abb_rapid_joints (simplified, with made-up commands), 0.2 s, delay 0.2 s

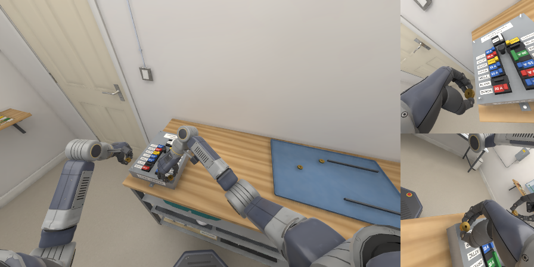R joints -17 49 -23 59 55 -96 -75, 442 119 96, -1 0 -100, -49 87 0, 18, tips 14 31 124, 24 64 125, 6 64 125, -10 43 56, -22 42 51. L joints 63 40 -56 101 34 -83 6, 516 325 143, 0 0 -100, -100 1 0, 17, tips 14 -31 124, 24 -63 125, 6 -63 125, -10 -43 56, -22 -42 51. Torso joints 655. Base. Head -3 43. Camera 117 -2 671, 73 -4 -68, -5 -100 0
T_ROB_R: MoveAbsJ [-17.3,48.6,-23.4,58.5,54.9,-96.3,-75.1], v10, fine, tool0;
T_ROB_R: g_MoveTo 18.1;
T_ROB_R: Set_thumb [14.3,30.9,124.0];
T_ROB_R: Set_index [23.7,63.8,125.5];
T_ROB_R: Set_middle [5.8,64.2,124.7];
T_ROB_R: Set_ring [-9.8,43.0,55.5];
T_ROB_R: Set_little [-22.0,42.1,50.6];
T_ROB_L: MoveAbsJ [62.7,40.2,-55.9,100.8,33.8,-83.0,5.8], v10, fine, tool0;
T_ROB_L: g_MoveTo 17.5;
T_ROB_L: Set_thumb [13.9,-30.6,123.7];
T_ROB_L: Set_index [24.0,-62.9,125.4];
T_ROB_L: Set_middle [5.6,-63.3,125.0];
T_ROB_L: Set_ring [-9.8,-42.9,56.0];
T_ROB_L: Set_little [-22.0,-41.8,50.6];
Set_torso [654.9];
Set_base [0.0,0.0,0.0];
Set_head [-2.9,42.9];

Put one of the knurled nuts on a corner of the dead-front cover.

T_ROB_R: MoveAbsJ [-17.4,47.7,-23.5,57.5,54.5,-94.9,-76.4], v20, fine, tool0;
T_ROB_R: g_MoveTo 13.2;
T_ROB_R: Set_thumb [14.6,31.8,123.7];
T_ROB_R: Set_index [23.6,63.3,124.6];
T_ROB_R: Set_middle [5.8,63.6,124.3];
T_ROB_R: Set_ring [-10.0,42.8,55.6];
T_ROB_R: Set_little [-21.7,42.2,50.8];
T_ROB_L: g_MoveTo 2.9;
T_ROB_L: Set_thumb [15.2,-41.6,120.4];
T_ROB_L: Set_index [22.7,-57.1,123.5];
T_ROB_L: Set_middle [5.6,-58.2,123.0];
T_ROB_L: Set_ring [-9.9,-42.2,55.8];
T_ROB_L: Set_little [-21.7,-41.9,50.6];
Set_base [-0.1,-0.2,0.0];
